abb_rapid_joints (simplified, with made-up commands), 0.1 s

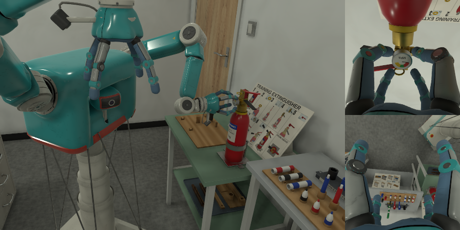R joints 136 76 -99 76 -56 115 120, 421 -370 538, 0 0 -100, 0 100 0, 126, tips 0 -73 123, 72 0 123, 0 72 123, -72 0 123. L joints 116 31 -131 114 -136 109 -70, 539 269 294, 77 64 0, -43 52 -74, 45, tips 0 29 123, 29 0 123, 0 -29 123, -30 0 123. Torso joints 393. Base. Camera 682 -753 683, -34 84 -42, 92 39 4
T_ROB_R: MoveAbsJ [135.5,75.9,-98.8,76.0,-56.3,115.2,119.6], v10, fine, tool0;
T_ROB_R: g_MoveTo 126.1;
T_ROB_R: Set_thumb [0.0,-72.6,123.2];
T_ROB_R: Set_index [72.4,0.0,123.3];
T_ROB_R: Set_middle [0.0,72.4,123.3];
T_ROB_R: Set_ring [-72.4,0.0,123.3];
T_ROB_L: MoveAbsJ [115.9,31.3,-131.2,114.0,-135.9,109.5,-69.6], v10, fine, tool0;
T_ROB_L: g_MoveTo 45.0;
T_ROB_L: Set_thumb [0.0,29.1,122.9];
T_ROB_L: Set_index [29.1,0.0,122.7];
T_ROB_L: Set_middle [0.0,-29.3,123.0];
T_ROB_L: Set_ring [-29.8,0.0,123.2];
Set_torso [392.8];
Set_base [0.0,0.0,0.0];

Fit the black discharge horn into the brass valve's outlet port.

T_ROB_R: MoveAbsJ [135.6,75.9,-98.8,75.9,-56.3,115.3,119.5], v10, fine, tool0;
T_ROB_R: Set_middle [0.0,72.3,123.3];
T_ROB_R: Set_ring [-72.3,0.0,123.3];
T_ROB_L: MoveAbsJ [115.6,31.4,-130.4,114.1,-136.1,110.4,-44.0], v40, fine, tool0;
T_ROB_L: g_MoveTo 45.1;
T_ROB_L: Set_thumb [0.0,29.2,122.9];
T_ROB_L: Set_index [28.8,0.0,122.6];
T_ROB_L: Set_middle [0.0,-29.4,123.0];
T_ROB_L: Set_ring [-29.7,0.0,123.3];
